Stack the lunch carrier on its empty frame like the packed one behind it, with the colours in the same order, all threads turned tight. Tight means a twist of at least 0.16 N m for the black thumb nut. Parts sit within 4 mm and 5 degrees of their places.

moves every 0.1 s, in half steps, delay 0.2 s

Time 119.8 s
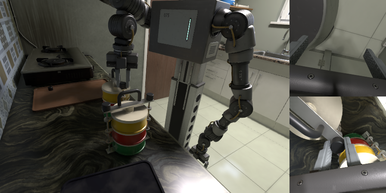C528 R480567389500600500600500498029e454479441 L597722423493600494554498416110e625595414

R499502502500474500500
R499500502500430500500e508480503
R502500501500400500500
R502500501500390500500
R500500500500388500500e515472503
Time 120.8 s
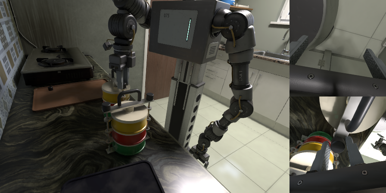C528 R480567389500600500530500595032e458470442 L597722423493600494554498416110e625595413

R500498500500390500500e511486502
R500500500500388500500e500500500
R499500502500388500500e500500500
R499500502500388500500e500500500
R500500500500388500500e497502501
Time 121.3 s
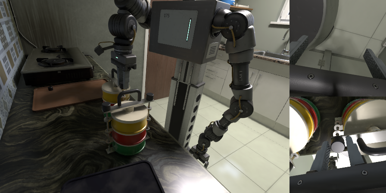C528 R481567389500600500441500581032e462466442 L597722423493600494554498416110e625595413

R501500498500388500500e500500500
R500500500500388500500e500500500
R500500500500386500500e500500500
R500500500500386500500e500500500
R500498500500388500500e498502499
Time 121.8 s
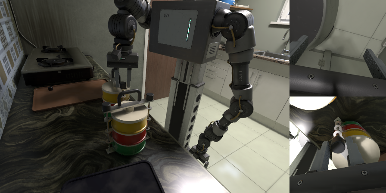C528 R480567389500600500402500479032e462466442 L597722423493600494554498416110e625595413

R500498500500388500500e500500500
R499500502500388500500e503498499
R499500502500388500500e500500500
R500500500500388500500
R500500500500414500500
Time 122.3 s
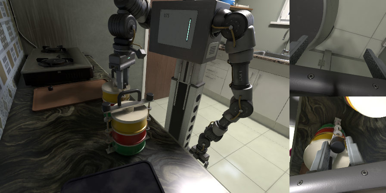C528 R480567389500600500469500405032e462466442 L597722423493600494554498416110e625595413

R502500501502456501500
hold
hold
R497498501498502499491
hold
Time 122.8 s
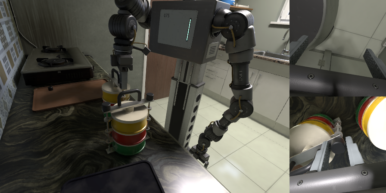C528 R481567390499600500530501405032e464464442 L597722423493600494554498416110e625595413

R500500500500500500500
hold
R500500500500526500500
R500500500500570500500
R500500500500600500500
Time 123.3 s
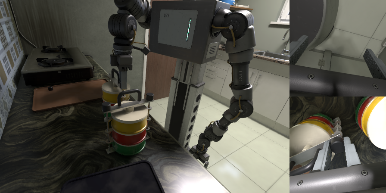C528 R480567389500600500529500404025e464464442 L597722423493600494554498416110e625595413

R499500502500612500500
R499500502500612500500
R499500502500612500500
R499500502500612500500
R499500502500612500500
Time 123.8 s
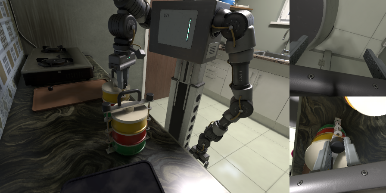C528 R480567389500600500447500415025e459470442 L597722423493600494554498416110e625595413

R501500503500614500500
R501500503500614500500
R499500502500612500500e494512498
R501500503500612500500e498504499
R501500503499612502500e503496499
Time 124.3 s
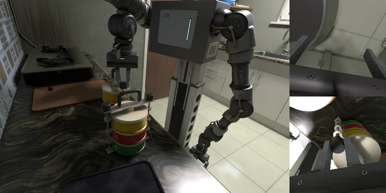C528 R480567389500600500400500504025e454477442 L597722423493600494554498416110e625595413

R502500501500612500500
R502500501500610500500e503500499
R502500501500612500500e504494501
R502500501500612500500e503496499
R500500500500614500500e500500500
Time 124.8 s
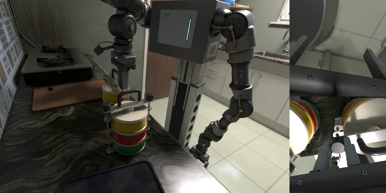C528 R480567389500600500453500588025e454478442 L597722423493600494554498416110e625595413

R500500500500614500500e500500500
R500500500500612500500e503496499
R500500500500612500500
R500500500500612500500e500500500
R500500500500612500500e500500500
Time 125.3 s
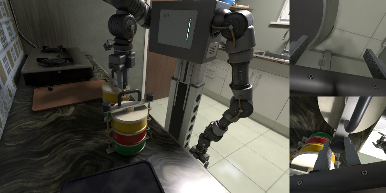C528 R480567389500600500553500585025e454477442 L597722423493600494554498416110e625595413

R500500500500614500500e503496499
R500500500500590500500
R500500500500542500500
hold
hold
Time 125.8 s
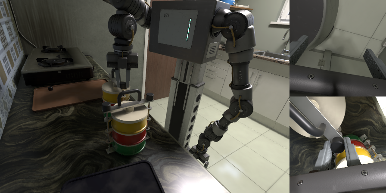C528 R480567390500600500600500503025e454478441 L597722423493600494554498416110e625595413

R500500500500500500507
hold
hold
hold
R500500500500492500500
R500500500500452500500e505484503
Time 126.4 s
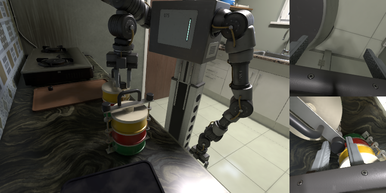C528 R480567389500600500600500498032e454478441 L597722423493600494554498416110e625595413

R500500500500412500500
R502498501500392500500
R502498501500388500500e515470503
R499498502500386500500
R499500502500386500500
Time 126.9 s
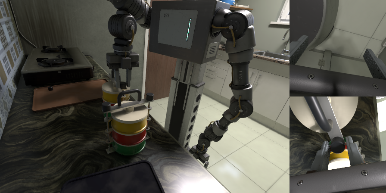C528 R481567389500600500587500550032e456475442 L597722423493600494554498416110e625595413

R500500500500388500500e519474503
R498500499500388500500
R500500500500388500500
R500498500498386499500e507488500
R500500500500388500500e497500501
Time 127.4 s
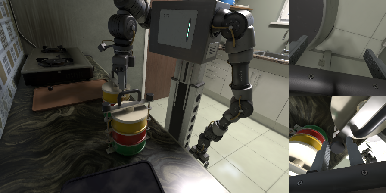C528 R480567390500600501500499600032e461468442 L597722423493600494554498416110e625595413

R500500500500388500500e496504499
R500500500500388500500
R500500500500388500500e500500500
R502500501500388500500
R500500500500388500500e499500502
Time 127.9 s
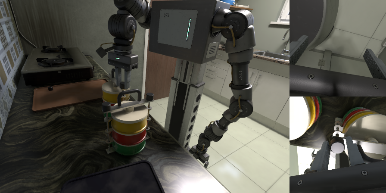C528 R480567389500600500419500558032e462466442 L597722423493600494554498416110e625595413

R500498500500388500500e494506501
R500500500500388500500e497502501
R500500500500388500500e500498500
R500500500500388500500e500500500
R500500500500388500500e500500500
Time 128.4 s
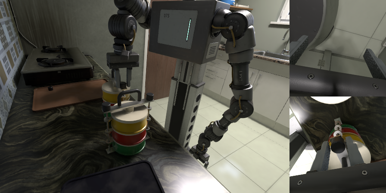C528 R480567389500600500414500450032e462466442 L597722423493600494554498416110e625595413

R499500502500388500500e500500500
R499500502500388500500e498502499
R500500500500394500500e503498499
R500498500500434500500
hold
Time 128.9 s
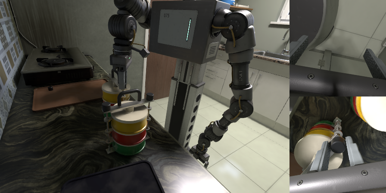C528 R480567390500600500500500400032e462466442 L597722423493600494554498416110e625595413

R500500500500496500500
R500500500500500500491
hold
hold
hold
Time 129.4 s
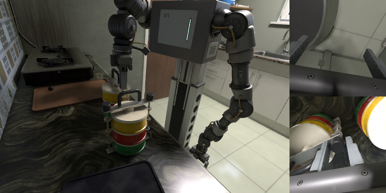C528 R480567389500600500530500404032e462465442 L597722423493600494554498416110e625595413

R500500500500508500500
R500500500500546500500
R500500500500588500500
R500500500500608500500
R500500500500612500500
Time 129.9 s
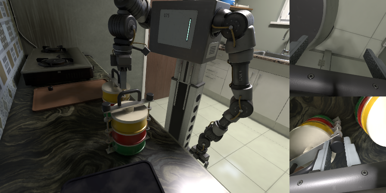C528 R480567389500600500516500401025e462466442 L597722423493600494554498416110e625595413

R500500500500614500500
R500500500500612500500
R500500500498612499500
R500500500498612499500
R500500500500612500500
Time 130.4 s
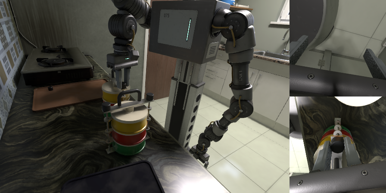C528 R480567389500600500424500436025e457473442 L597722423493600494554498416110e625595413

R500500500500614500500e498506499
R500500500500612500500
R500500500500612500500e500500500
R500500500500614500500e503496499
R500500500500612500500e503496499
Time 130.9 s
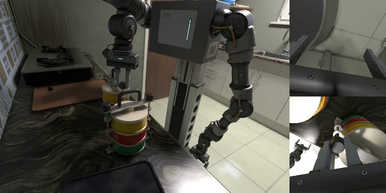C528 R480567389500600500406500534025e454478441 L597722423493600494554498416110e625595413

R500500500500612500500e500500500
R500500500500612500500e500500500
R500500500500614500500e502496501
R500500500500612500490
R499500502500612500490e500500500
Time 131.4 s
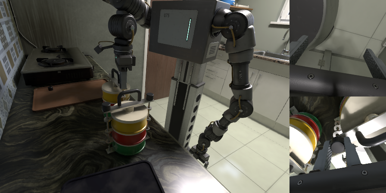C528 R480567389500600500483500599025e454478441 L597722423493600494554498416110e625595413

R499500502500614500490e500498500
R499500502500612500500e503496499
R499502502500608500500
R499504502500580500500e501502498
R499508502500554500500e504496498
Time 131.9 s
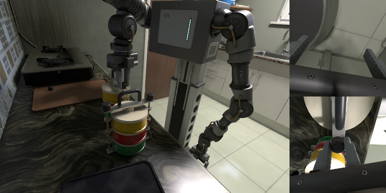C528 R480567389500600500577500564025e454478442 L597722423493600494554498416110e625595413

R499508502500552500500e501502498
R499510502500560500500
R499510502500566500500
R499508502500562500500e501502498
R499504502500540500500e506490499
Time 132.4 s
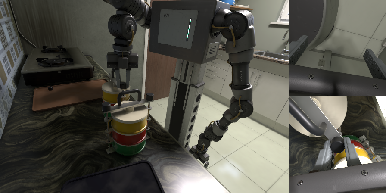C528 R480567389500600500600500508025e454478442 L597722423493600494554498416110e625595413

R500500500
R500498500502504501500
hold
R500498500500502500500
hold
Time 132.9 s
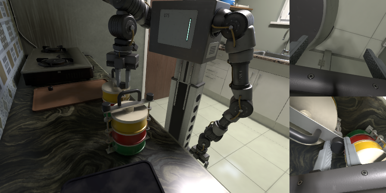C528 R480567390500600500598500478025e454478441 L597722423493600494554498416110e625595413

R500500500500504500500
R500504500500516500500
R500506500500530500500
R500508500500530500500
R500506500500524500500
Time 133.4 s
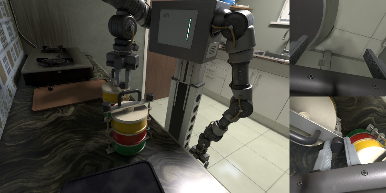C528 R480567389500600500596500471025e454478441 L597722423493600494554498416110e625595413

R499502502
R500500500
R500498500500504500500
hold
hold
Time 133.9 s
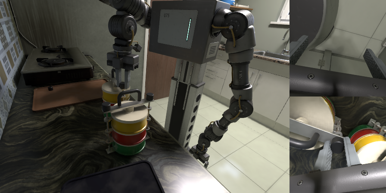C528 R480567389500600500591500459024e453479441 L597722423493600494554498416110e625595413

hold
hold
R502498501
R502496501
hold
hold
R502496501500502500510
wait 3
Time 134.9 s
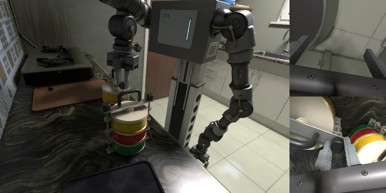C528 R480567389500600500591500459030e453479441 L597722423493600494554498416110e625595413

R499488502
R496466502500498500500
R482454505496488502500
R459456511491470506500
R433470518485450512500e457458551
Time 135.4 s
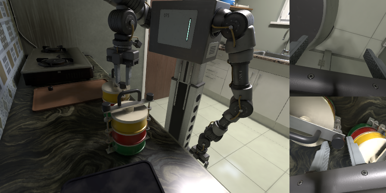C528 R480562390499600500591500460034e453477442 L597722423493600494554498416110e625595413

R410488524481432518500e441464567
R397500528482422524500e434476574
R394504530484420528500e433486576
R398508531487420530500e437492576
R401514537493418532500e442498577
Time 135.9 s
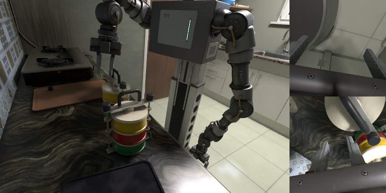C528 R459557395489598482598514514034e441468457 L597722423493600494554498416110e625595413

R405518542500420529508e449504574
R407522546507420529500
R411530551511422527500
R416534555515422524500
R421538558519422522500e457540561
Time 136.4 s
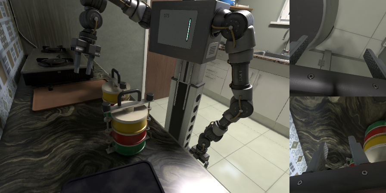C528 R433562407483594469556535575042e426468477 L597722423493600494554498416110e625595413

R422540559523422520500e459550559
R423542562523422515500e470540549
R423542562522420514500e475538546
R424542560520420513500e478540541
R424542560520420513500e481540536
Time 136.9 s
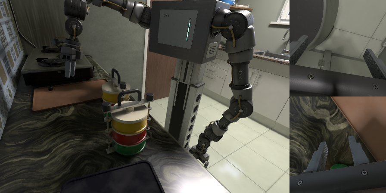C528 R413572421486596475493524597042e416478493 L597722423493600494554498416110e625595413

R423542562519420510500e485540531
R423542562518420509500e488536526
R423542562517418507500e490540519
R424540560517418507500e492542509
R423542562516416506500e493546503
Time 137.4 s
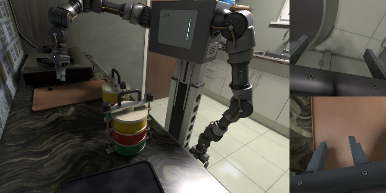C528 R390584440492599485422503562042e411488503 L597722423493600494554498416110e625595413

R421542561515416503500e497546491
R424540560513420502500e501544481
R428538558513422499500e503546466
R438534550511430498500e505544456
R454526537507448497500
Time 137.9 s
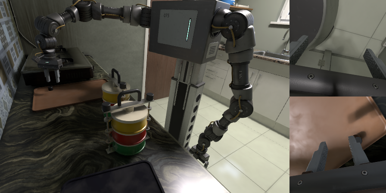C528 R370596456498600496400498491042e410500502 L597722423493600494554498416110e625595413

R470514521503468499500
R486504510502484501500
hold
hold
hold
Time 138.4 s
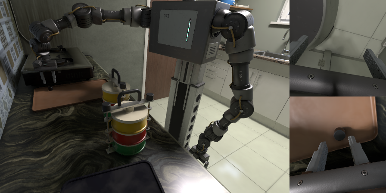C528 R361600464501600500409501458042e411508494 L597722423493600494554498416110e625595413

hold
hold
R501500498
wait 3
R498516496
R494530494
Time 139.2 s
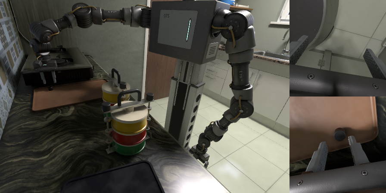C528 R361600463500600500409500458042e411508494 L597722423493600494554498416110e625595413

R494536494
R496534495
R500532500
R500526500
R500514500
